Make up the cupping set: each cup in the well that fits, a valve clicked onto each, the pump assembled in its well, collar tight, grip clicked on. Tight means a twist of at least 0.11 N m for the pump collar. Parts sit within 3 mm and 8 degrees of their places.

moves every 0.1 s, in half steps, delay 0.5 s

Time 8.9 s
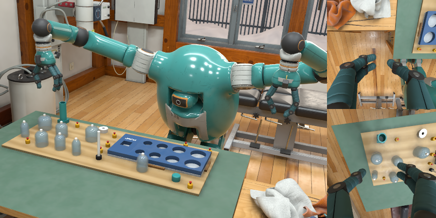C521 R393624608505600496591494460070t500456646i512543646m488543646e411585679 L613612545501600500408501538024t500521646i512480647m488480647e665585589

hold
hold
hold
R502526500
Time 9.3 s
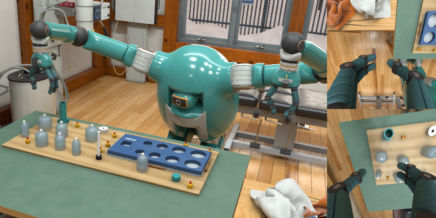C521 R390625607500600499592500462070t500456646i512543646m488543646e411584677 L613612545501600500408501538024t500521646i512480647m488480647e665585589

R500558500
R500584500502500500500
R500594500
R500582500
R500558502
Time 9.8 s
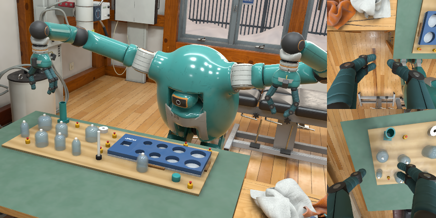C521 R390625607500600500592500462070t500456646i512543646m488543646e411584676 L613612545501600500408501538024t500521646i512480647m488480647e665585589

R500528500
R500508500
hold
hold
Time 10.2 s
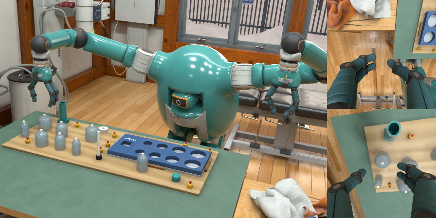C521 R390643607500600501592500462070t500456646i512543646m488543646e411587678 L613612545501600500408501538024t500521646i512480647m488480647e665585589

R502512500498500498500
R504526499
R502540500498500498500
R500546498
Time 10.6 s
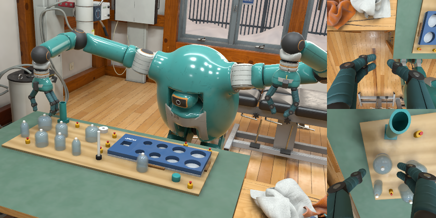C521 R390649607500600501592500462070t500456646i512543646m488543646e410588678 L613612545501600500408501538024t500521646i512480647m488480647e665585589

R500538500
R500524500
R500510500
hold
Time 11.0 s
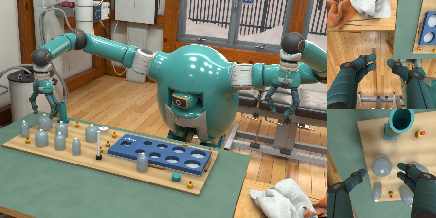C521 R390653607501600499592499461070t500456646i512543646m488543646e410588679 L613612546501600500408501538024t500521646i512480647m488480647e665585589

hold
Rt500508500i500492500m500492500
Rt500512500i500488500m500488500
Rt500512500i500488500m500488500
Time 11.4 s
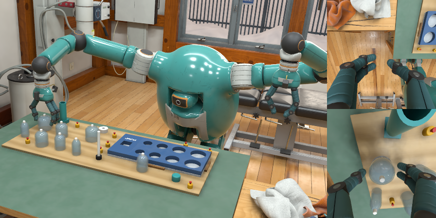C521 R390660607501600499592498461070t500456646i512543646m488543646e410589678 L613612546501600500408501538024t500521646i512480647m488480647e665585589

Rt500502499i500498500m500498500
Rt500506498i500496499m500496499
Rt500511497i500492498m500493498
Rt500514497i500490498m500490498
hold
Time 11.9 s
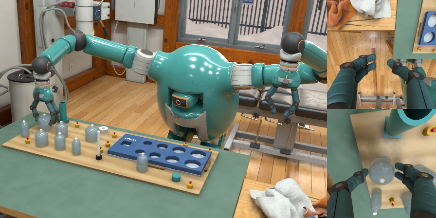C521 R390660607501600499592498461053t500465646i512534647m488534647e410589678 L613612546501600500408501538024t500521646i512480647m488480647e665585589

R502486500t500513498i500489499m500490499
R506462499
R521440493e504484501
R548428482
R573434474
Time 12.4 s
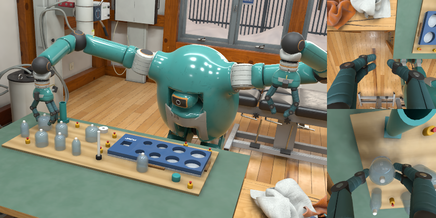C521 R390660607501600499592498461050t500466645i512534646m488533646e410589678 L613612545501600500408501538024t500521646i512480647m488480647e665585589

R589452472
R596466468
R600476468
R602484467
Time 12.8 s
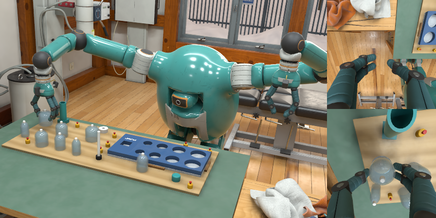C521 R394650606501600499592498461050t500466645i512533647m488533646e411587679 L613612546501600500408501538024t500521646i512480647m488480647e665585589

R602490467e507482454
R604494467
R604498467
R604502467
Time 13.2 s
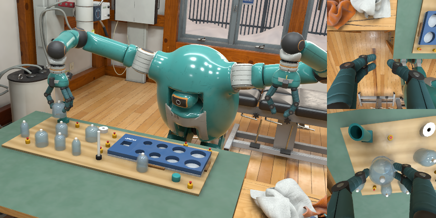C521 R410641601501600499592499462050t500466645i512533647m488533646e411585675 L613612546501600500408501538024t500521646i512480647m488480647e665585589

R604504465
R604504465e525480427
R604506467498500498500
R604506469
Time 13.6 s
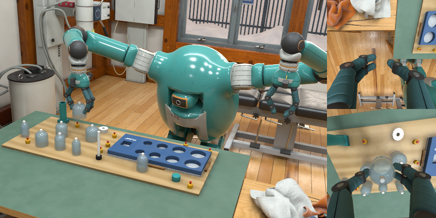C521 R433639593501600499592499462050t500466645i512533647m488533647e412582665 L613612545501600500408501538024t500521646i512480647m488480647e665586589

R604510469
R604510467e550488419
R602510467e556490420
R604510467e561492423
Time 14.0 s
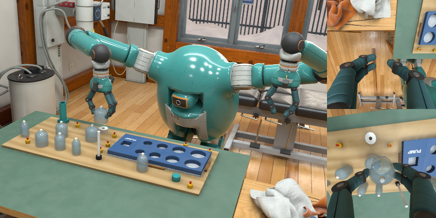C521 R458639585501600500592499461050t500466645i512533647m488533647e418578645 L613612545501600500408501538024t500521646i512480647m488480647e665585589

R602510467e567494426
R602510467e574498429
R602510467e577500435
R604512467e581506438
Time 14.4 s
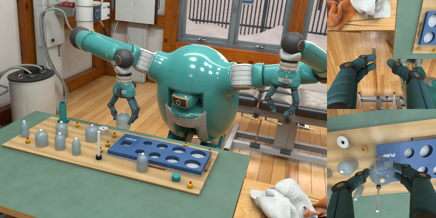C521 R481641578501600500592499461050t500466645i512533647m488533647e428576627 L613612545501600500408501538024t500521646i512480647m488480647e665585589

R604512467e586504446
R602514469e589508451
R602514469e592512457
R600516470e591518463
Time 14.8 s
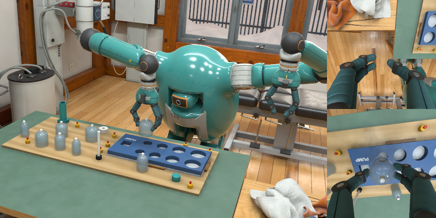C521 R503644571501600500592499461050t500466645i512533647m488533647e444575612 L613612545501600500408501538024t500521646i512480647m488480647e665585589

R600518470e595518471
R585518474
R560518480
R533514489
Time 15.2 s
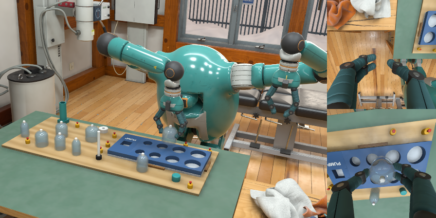C521 R523646565501600500592499461050t500466645i512533647m488533647e459576602 L613612545501600500408501538024t500521646i512480647m488480647e665585589

R514508496
hold
hold
hold
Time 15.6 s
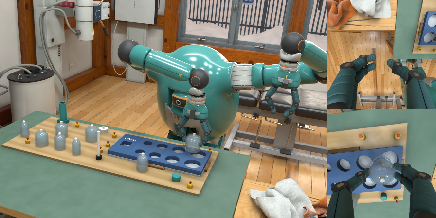C521 R545650558501600500592499461050t500466645i512533647m488533647e482582595 L613612545501600500408501538024t500521646i512480647m488480647e665585589

R496504503502500498500
R495510505504500497500
R497516505504500497500
R498522502
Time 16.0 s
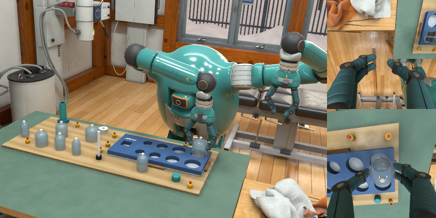C521 R548652557501600500592499461050t500466645i512533647m488533647e484583594 L613612546501600500408501538024t500521646i512480647m488480647e665585589

R500524500
R500528500
R500520498 L500500498
hold
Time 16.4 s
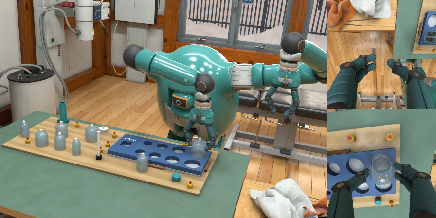C521 R548654557503600502592498461050t500466645i512533647m488533646e483584594 L613612545501600500408501538024t500521646i512480647m488480647e665585589

hold
Rt500510498i500492498m500495499
Rt500503500i500497500m500498500
Rt500499500i500501500m500501500
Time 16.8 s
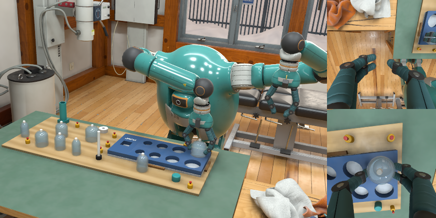C521 R548657558503600502592497461049t500466645i512533647m488531646e482586593 L613612546501600500408501538024t500521646i512480647m488480647e665585589

Rt500498500i500502500m500502500
Rt500497500i500504500m500504500
Rt500496500i500504500m500505500
Rt500494500i500505500m500507500
Rt500496500
R500500500
Rm500502500
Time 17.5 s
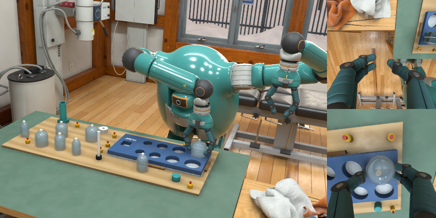C521 R548658557503600502592498461053t500464645i512535647m488532646e482587593 L613612545501600500408501538024t500521646i512480647m488480647e665585589

R498496500
R496474501
R488450504500502500500e491466509
R461436510500504500500
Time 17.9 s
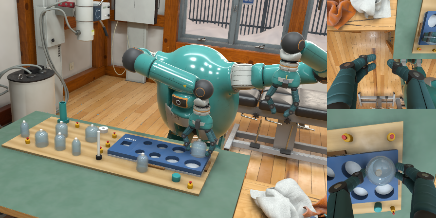C521 R548658557503600502592498461064t500459645i512540647m488539646e482587593 L613612545501600500408501538024t500521646i512480647m488480647e665585589

R432438517500508502500
R411454524500510502500
R401472528500510500500e407472537
R395488529502510500500e405482542
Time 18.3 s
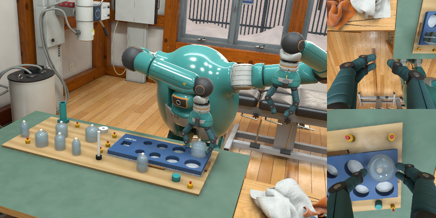C521 R547655558503600502592498461064t500458645i512540647m488540646e482586593 L613612545501600500408501538024t500521646i512480647m488480647e665585589

R393494529502512502500e408490545
R395500529500512502500e413496548
R395500527500512502500e416500554
R395502529502512502500e420502559
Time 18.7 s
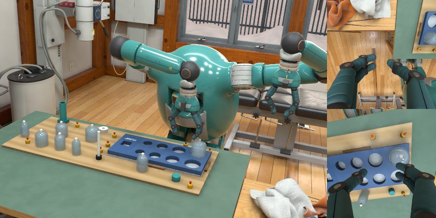C521 R532643562503600501590498456064t500458645i512540647m488540646e469577599 L613612545501600500408501538024t500521646i512480647m488480647e665585589

R395500529502510502500e425502565
R395500529500510502500e430504568
R393500529500512502500e434506571
R393500529500512502500e441508574
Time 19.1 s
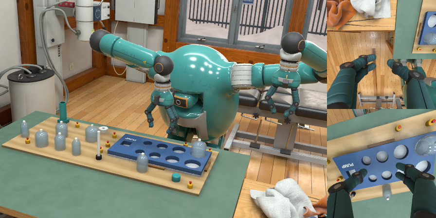C521 R506642569502600500585498447064t500458645i512540647m488540646e444574612 L613612545501600500408501538024t500521646i512480647m488480647e665585589

R395500529500512502500e447512575
R395502529500512502500e454512576
R395504529500510500500e459514575
R397512529500510500500e465518572
